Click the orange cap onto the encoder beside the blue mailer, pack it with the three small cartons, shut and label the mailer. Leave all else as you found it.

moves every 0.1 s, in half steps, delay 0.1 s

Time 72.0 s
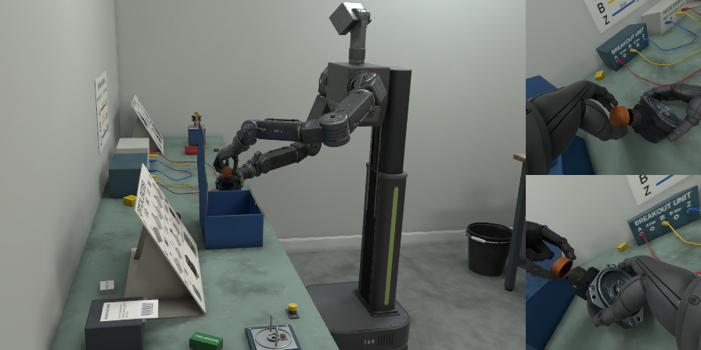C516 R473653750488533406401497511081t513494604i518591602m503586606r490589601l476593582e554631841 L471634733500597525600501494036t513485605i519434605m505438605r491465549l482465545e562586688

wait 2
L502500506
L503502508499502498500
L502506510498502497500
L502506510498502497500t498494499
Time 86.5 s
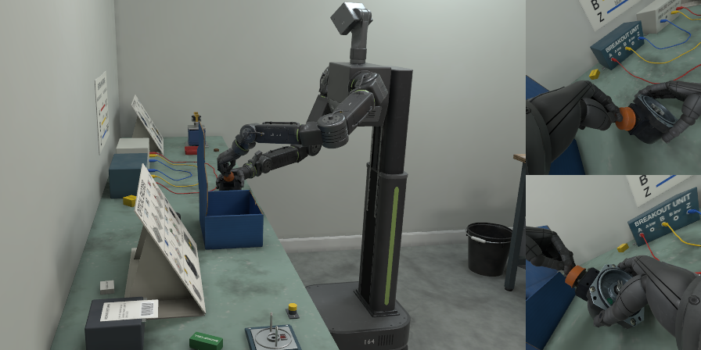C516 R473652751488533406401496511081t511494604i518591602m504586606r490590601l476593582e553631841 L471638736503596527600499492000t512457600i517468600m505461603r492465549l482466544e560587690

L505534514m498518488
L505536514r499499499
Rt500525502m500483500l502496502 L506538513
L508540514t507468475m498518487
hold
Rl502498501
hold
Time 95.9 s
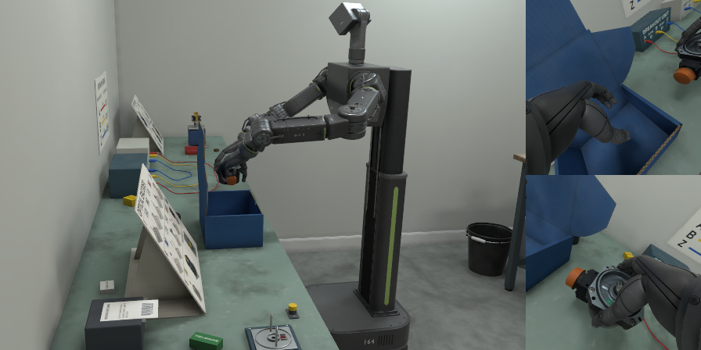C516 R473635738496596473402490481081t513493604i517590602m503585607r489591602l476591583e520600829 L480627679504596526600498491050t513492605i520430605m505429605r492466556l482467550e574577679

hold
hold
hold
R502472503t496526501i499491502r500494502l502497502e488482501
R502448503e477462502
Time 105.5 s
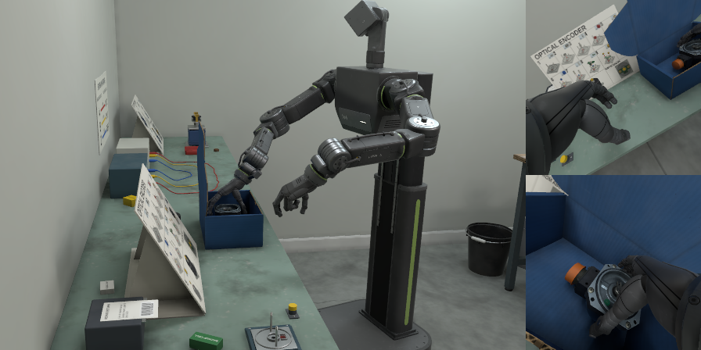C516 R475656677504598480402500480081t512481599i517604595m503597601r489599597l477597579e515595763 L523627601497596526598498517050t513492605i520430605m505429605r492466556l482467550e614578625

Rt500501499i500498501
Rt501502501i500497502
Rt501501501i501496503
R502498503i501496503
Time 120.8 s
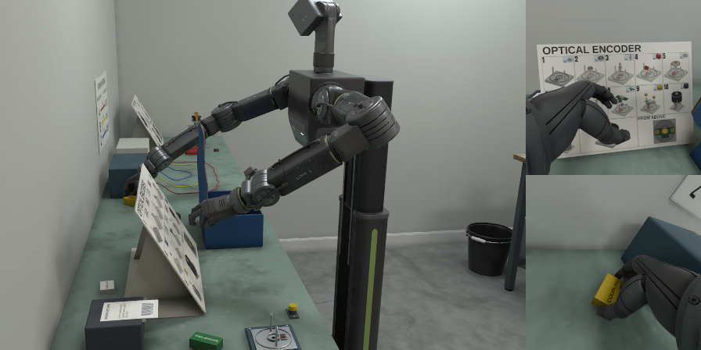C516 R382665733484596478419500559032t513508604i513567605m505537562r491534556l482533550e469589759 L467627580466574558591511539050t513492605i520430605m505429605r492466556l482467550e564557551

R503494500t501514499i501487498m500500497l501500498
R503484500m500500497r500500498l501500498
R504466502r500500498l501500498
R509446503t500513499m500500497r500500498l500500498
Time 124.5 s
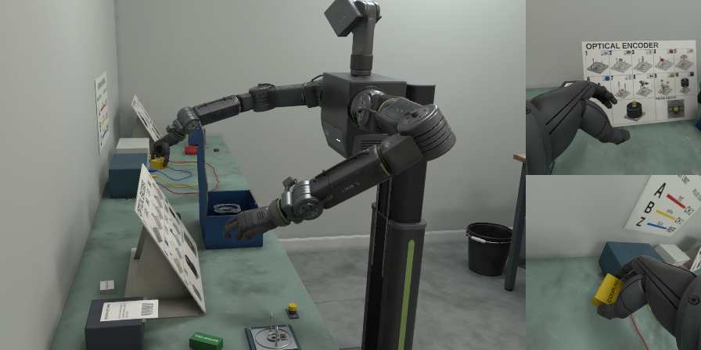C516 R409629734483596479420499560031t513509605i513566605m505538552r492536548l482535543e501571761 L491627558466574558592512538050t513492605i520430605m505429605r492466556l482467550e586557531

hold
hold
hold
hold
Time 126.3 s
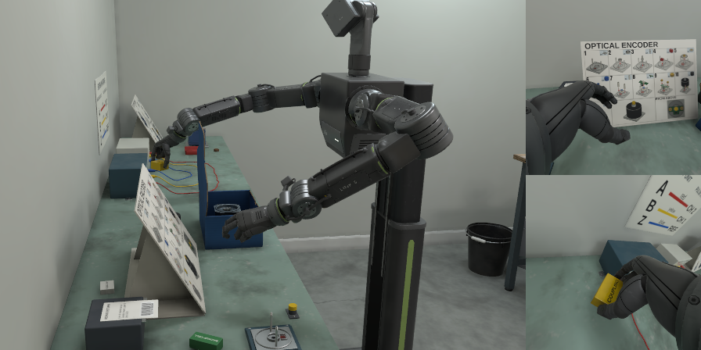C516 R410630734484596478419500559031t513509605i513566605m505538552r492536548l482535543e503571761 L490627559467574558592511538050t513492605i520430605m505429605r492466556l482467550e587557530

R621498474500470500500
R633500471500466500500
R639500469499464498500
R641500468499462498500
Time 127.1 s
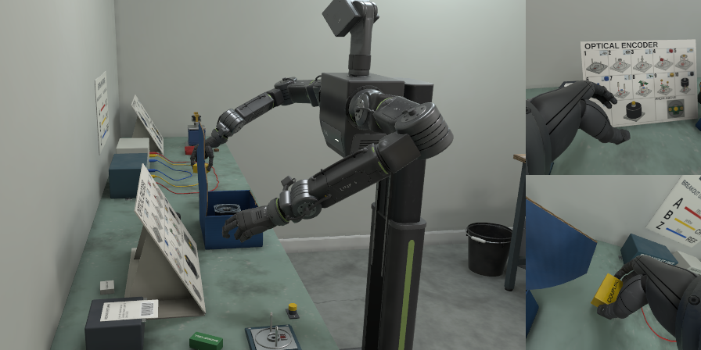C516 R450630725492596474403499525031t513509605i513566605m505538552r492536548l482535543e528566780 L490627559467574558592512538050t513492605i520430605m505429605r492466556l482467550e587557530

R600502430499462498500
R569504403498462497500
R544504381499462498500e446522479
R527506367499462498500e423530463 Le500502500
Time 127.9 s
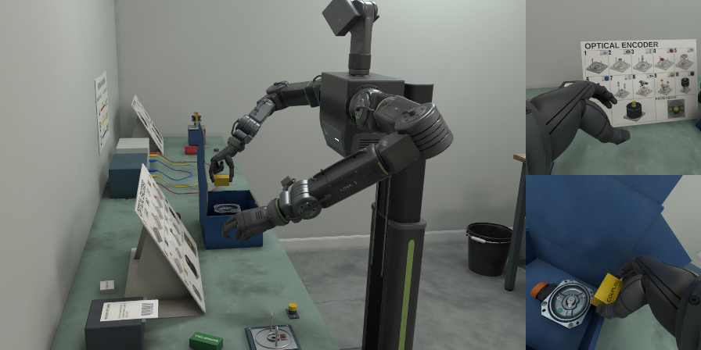C516 R469632690505596473401500484031t514509605i513566605m505538552r492536547l482535543e520570775 L490627559467574558592511538050t513492605i520430605m505429605r492466556l482467550e587557530

R517504359498464501500
R517506359500462500500
R516504362500464500500
R515504375498466501500t500513498e431518404
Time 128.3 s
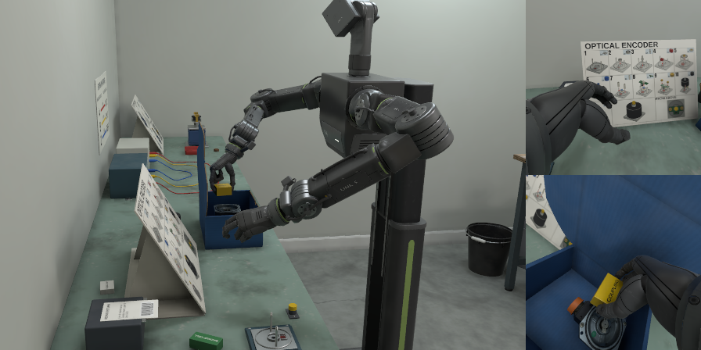C516 R471633667510596475407500464031t514509605i513566605m505538552r492536547l482535543e505576762 L490627559467574558592512538050t513492605i520430605m505429605r492466556l482467550e587557530

R513502393498472501500
R510502430498482501500
hold
hold
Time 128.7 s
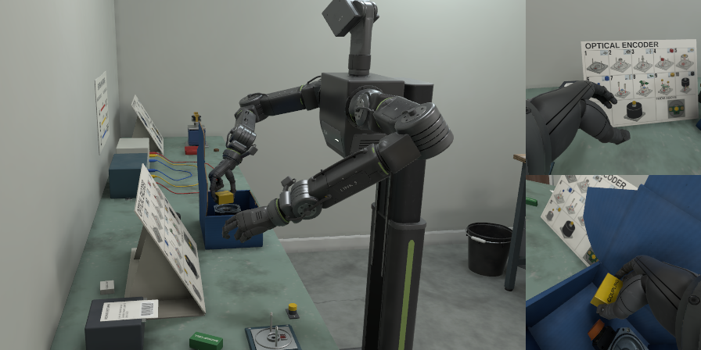C516 R473634651513596476413500451031t513509604i513566605m505538552r492536547l482535543e495579748 L490627559467574558592511538050t513492605i520430605m505429605r492466556l482467550e587557530

R502498499
R501498502
hold
R503508498
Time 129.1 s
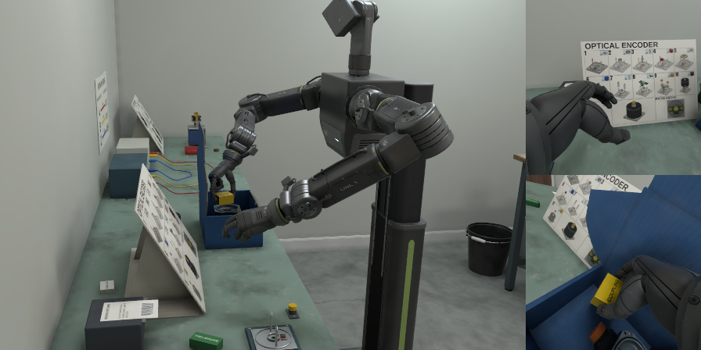C516 R473634650513596476413500450031t513509604i513566605m505538552r492536547l482535543e495579747 L490627559467574558592511538050t513492605i520430605m505429605r492466556l482467550e587557530

R504524492500498500500
R506546488
R508568487
R509582489
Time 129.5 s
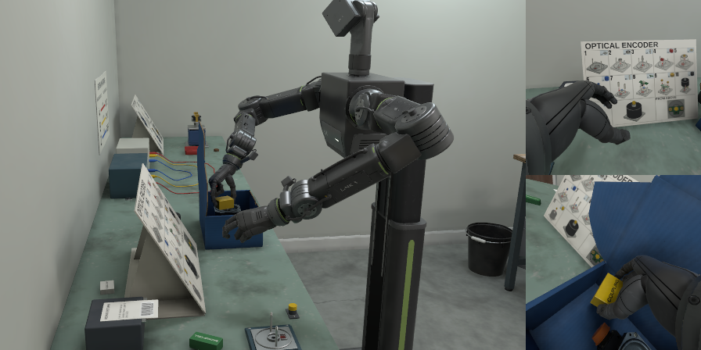C516 R473638648514596476414500450031t513509604i513566605m505538552r492536547l482535543e495581746 L490627559467574558592511538050t513492605i520430605m505429605r492466556l482467550e587557530

R507592493t499513499
R508590494e510546479
R507584495
R507570495
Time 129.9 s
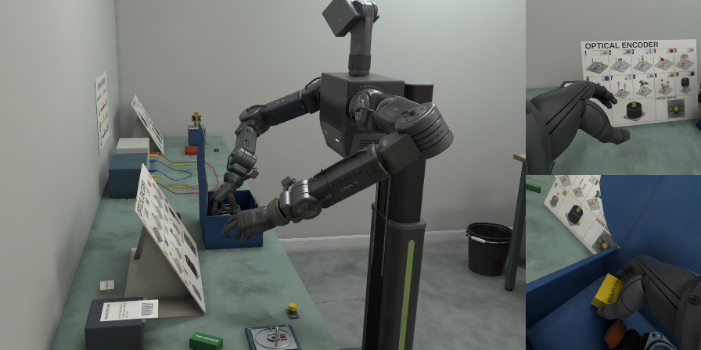C516 R474653647514596476414500449031t512509604i513566605m505538552r492536547l482535543e496589742 L490627559467574558592511538050t513492605i520430605m505429605r492466556l482467550e587557530

R506556498
R504542499
R503532500
R501522502
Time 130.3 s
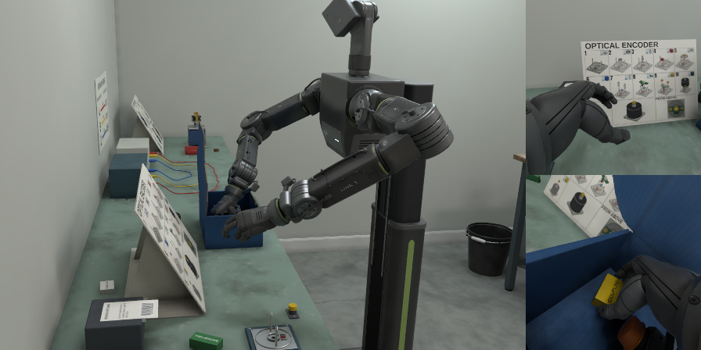C516 R475662646514596476414500449031t512509604i513566605m505538552r492536547l482535543e498595740 L490627559467574558592511538050t513492605i520430605m505429605r492466556l482467550e587557530

R503512500
Rt502513499
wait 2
Rt501507500i501494500
Rt499500500i500500501
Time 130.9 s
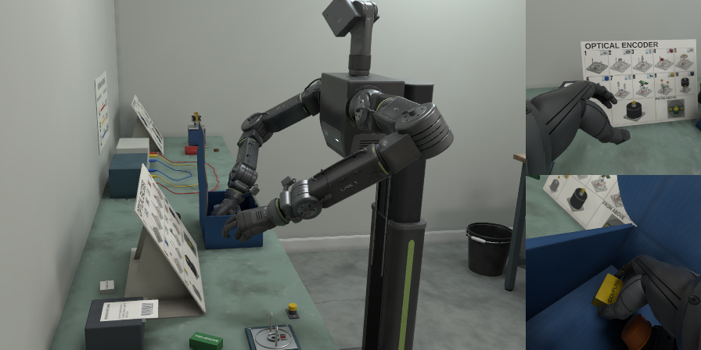C516 R475664646514596476414500450032t512508604i513567606m505538552r492536547l482535543e498596739 L490627559467574558592511538050t513492605i520430605m505429605r492466556l482467550e587557530

Rt500499500i500501500
Rt500498500i500501500
Rt500498500i500502499
Rt500497500i500502500
Rt500496500i500506500m500499504r500499503l500500502
Rt501498500m500498506l500499503
Rm500499507r500498506l501498505
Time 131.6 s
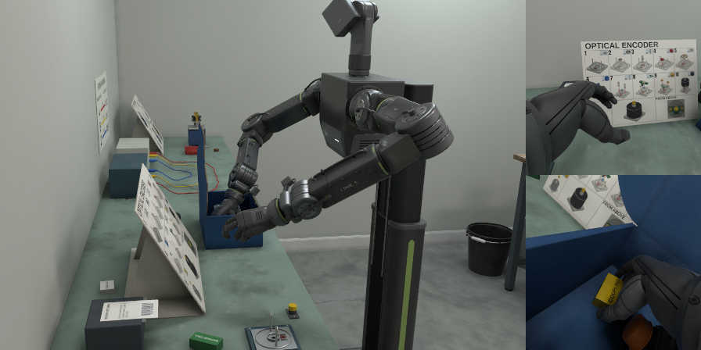C516 R475664646514596476414500450038t512504604i513572605m505537554r492536548l482535544e498597739 L490627559467574558592511538050t513492605i520430605m505429605r492466556l482467550e587557530

Rm500500505r500500503l500499502
R500490503m500500504r500501503l500500501
R501476504r500500502l500500501
R499454506
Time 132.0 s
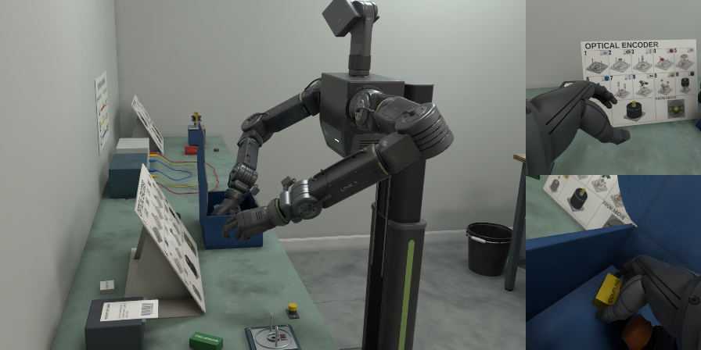C516 R475664646514596476414500450039t513504604i513574605m505536561r492535553l482533547e498596739 L490627559467574558592511538050t513492605i520430605m505429605r492466556l482467550e587557530

R499430508e484458516
R497408509r500499501l500500501
R495392511l500500501
R495388511l500500501
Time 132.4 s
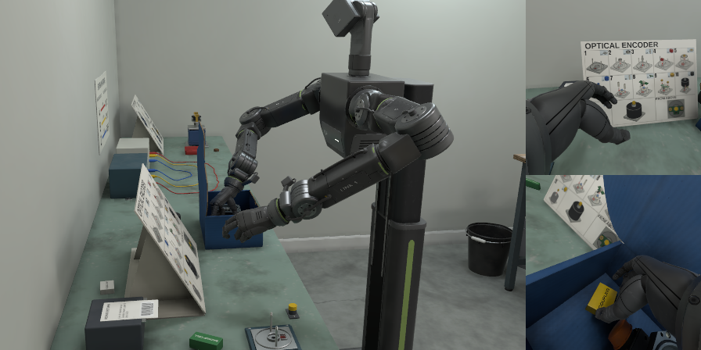C516 R474652647513596476414500450039t513504604i513574605m505536562r492534554l482533548e496591741 L490627559467574558592511538050t513492605i520430605m505429605r492466556l482467550e587557530

R497396509r500500501l500500501
R499420508
R502454506l501500501
R501478504
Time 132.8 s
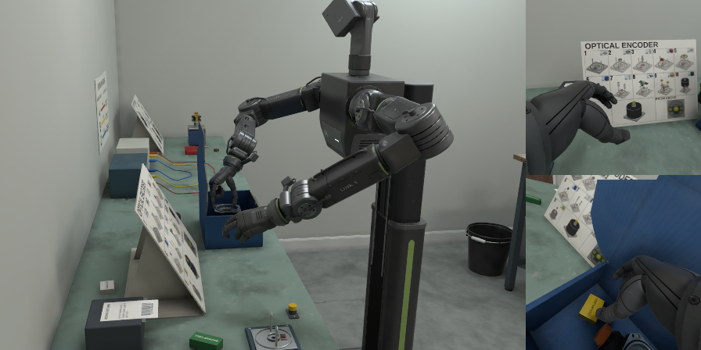C516 R474637648513596476414500450039t513504604i513574605m505536562r492534555l482533549e495582745 L490627559467574558592512538050t513492605i520430605m505429605r492466556l482467550e587557530

hold
hold
hold
R505492521e507484517 L504492502497506500500e506506501
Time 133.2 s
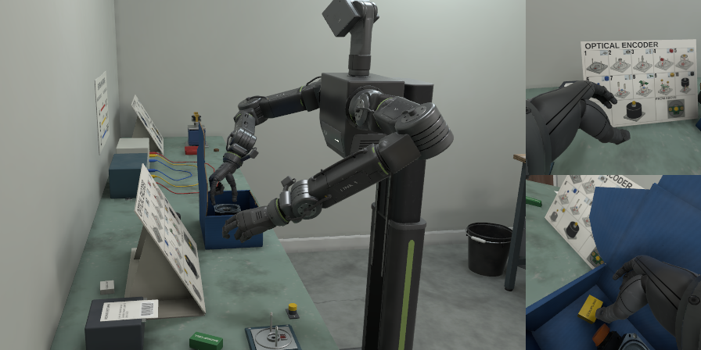C516 R474635648514596476414500450039t513504604i513574605m505536562r492534555l482533550e494581746 L490627559467574558592511538050t513492605i520430605m505429605r492466556l482467550e587557530

R509486540 L506488505492510499500
R511480561 L507482507489516498500
R515472587 L511474509483524497500e514500500
R518464609 L514466512479532495500e517500500
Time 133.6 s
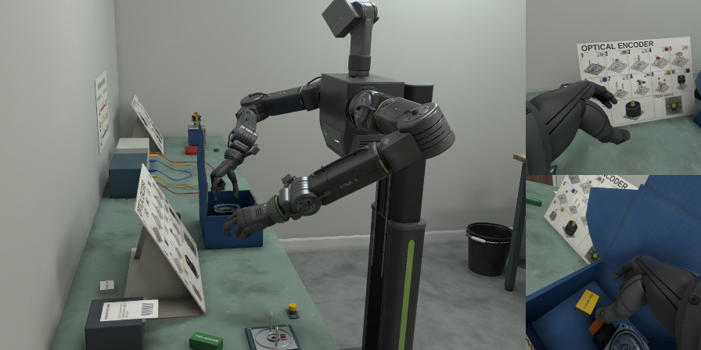C516 R475633654513596476414500450039t513504604i513574605m505536562r492534555l482533550e496579750 L490625560471577556594512532050t513492605i520430605m505429605r492466556l482467550e588557530

R519462628 L517460515477538494500
R517462637 L517458515475540493500
R511468641 L517458515475540493500
R502474643 L516460513474540491500
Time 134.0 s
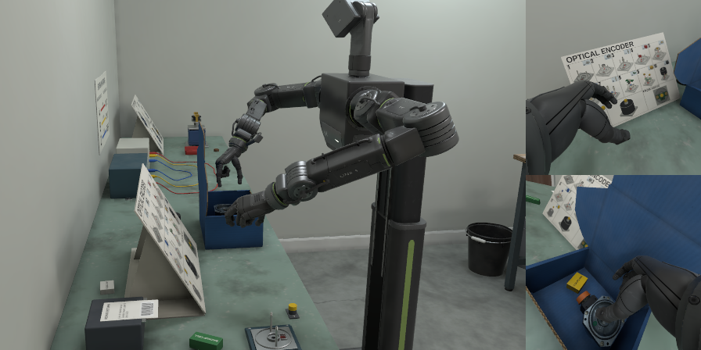C516 R477627675513596476414500450039t513504604i513574605m505536562r492534555l482533550e508571767 L493620561484585550599512511050t513492605i520430605m505429605r492466556l482467550e590556530

R495480643 L516460513473540492500
R492482642 L516460513474540494500
R491486631 L517460515474540494500
R490486612 L516460516474540494500
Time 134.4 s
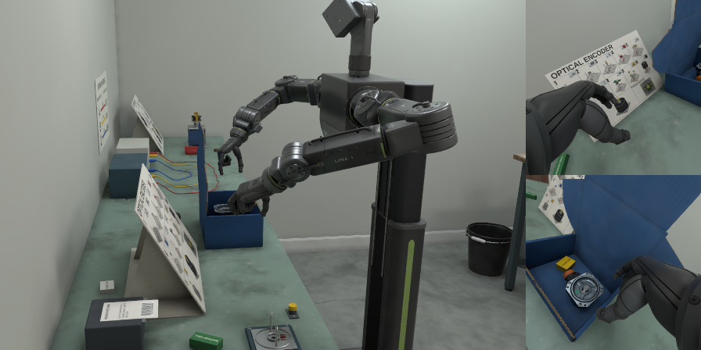C516 R476624698514596476414500450039t513504604i513574605m505536562r492534555l482533550e528565780 L496613563498592539599507487050t513492605i520430605m505429605r492466556l482467550e590555531

R494490575 L515464514477536494500
L512470511481530494500
L509480506488520496500
R502500503 L507490503493510497500
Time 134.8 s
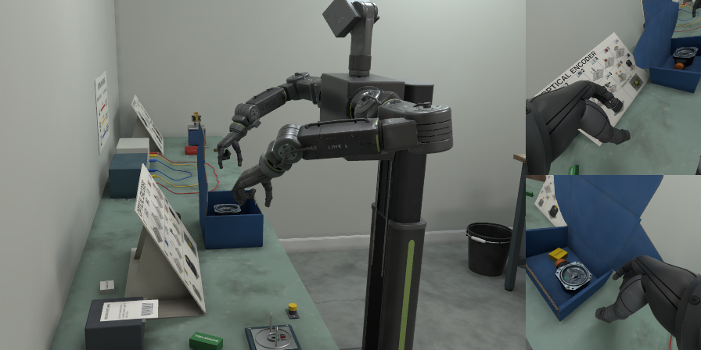C516 R475623709514596476414500450039t513504604i513574605m505536562r492534555l482533550e539562784 L499608565508596526595501468050t513492605i520430605m505429605r492466556l482467550e589556530

hold
hold
hold
hold
hold
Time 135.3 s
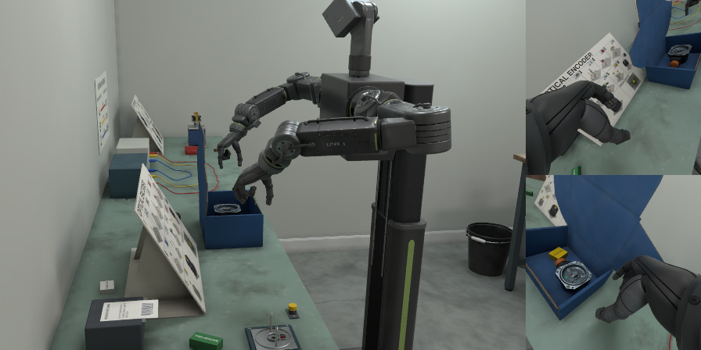C516 R475623710514596476414500450039t513504604i513574605m505536562r492534555l482533550e539562784 L499607565509597524594500465050t513492605i520430605m505429605r492466556l482467550e588556530

hold
L502500499
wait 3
B500502499
B501507496
B501514493
B502522489
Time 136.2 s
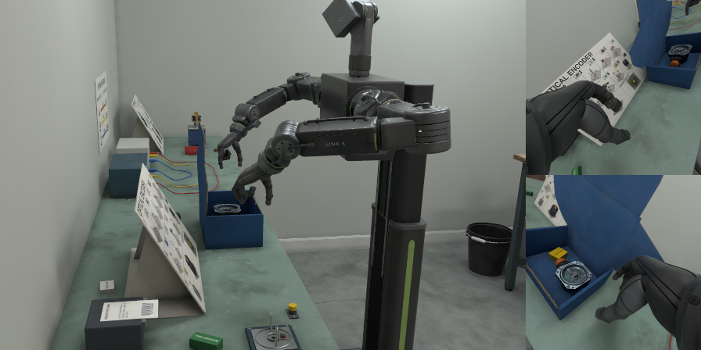C516 R475623709514596476413500450039t513504604i513574605m505536562r492534555l482533550e540562783 L499607565509597524594500465050t513492605i520430605m505429605r492466556l482467550e588556529

B503529484
B504536480
B505542478
B506548475
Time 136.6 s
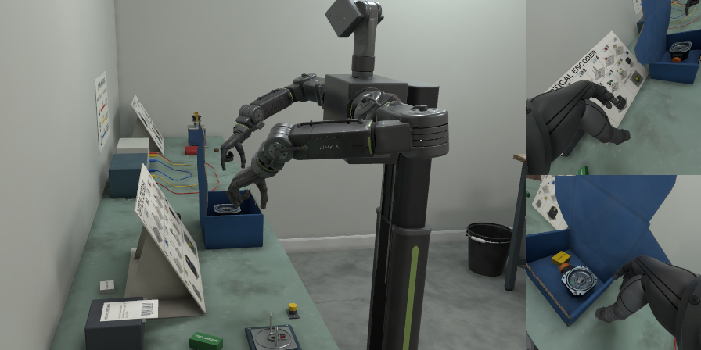C516 R478623702513596476411500454039t513504604i513574605m505536562r492534555l482533550e546562773 L495607556510597524592500461050t513492605i520430605m505429605r492466556l482467550e583556517

B506553472
B507557469
B507561467
B508564466
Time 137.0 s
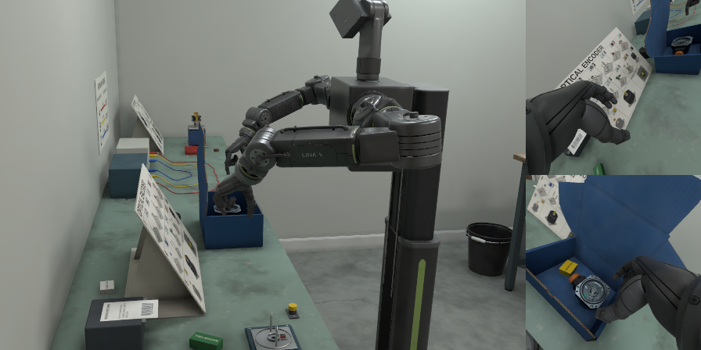C516 R483623688510596474408500461039t513504604i513574605m505536562r492534555l482533550e556562753 L488607542512597523588500453050t513492605i520430605m505429605r492466556l482467550e572556495

B508566465
B509567464
B509568463
B508567464
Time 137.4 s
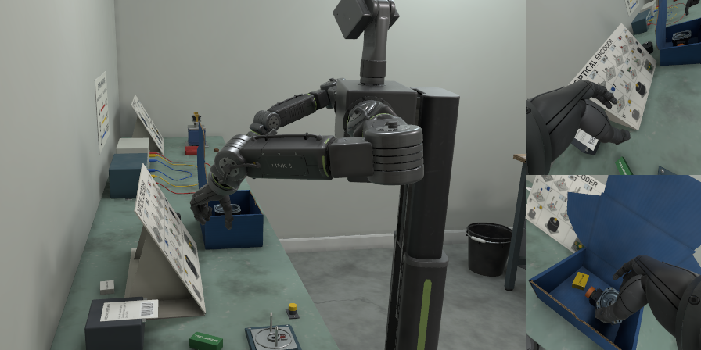C516 R488623670508596474404500472039t513504604i513574605m505536562r492534555l482533550e568562727 L477607524515597521583500444050t513492605i520430605m505429605r492466556l482467550e555556469

B508566465
B508564466
B508561467
B507557469
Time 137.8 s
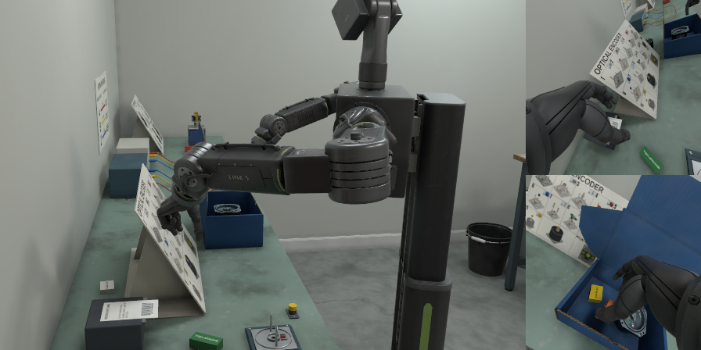C516 R490623651505596473402500482039t513504604i513574605m505536562r492534555l482533550e576562700 L463607507517597520576500435050t513492605i520430605m505429605r492466556l482467550e535556444

B506552472
B505547475
B505542478
B504536481
